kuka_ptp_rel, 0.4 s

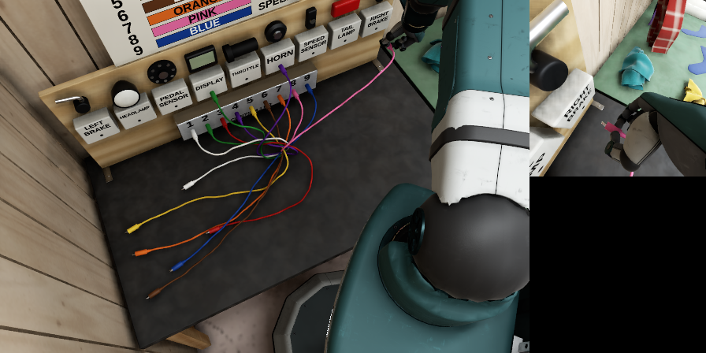R joints 79 74 67 24 66, 219 -637 182, 53 12 -84, -62 -61 -49, 0, tips 19 34 106, 19 55 108, 7 45 63. Torso joints 935. Base. Camera 188 181 990, 21 -39 -90, -92 -39 -4

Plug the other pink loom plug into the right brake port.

PTP_REL {A1 -0.82, A2 5.99, A3 -12.11, A4 6.91, A5 1.10}
GRIP(0.0)
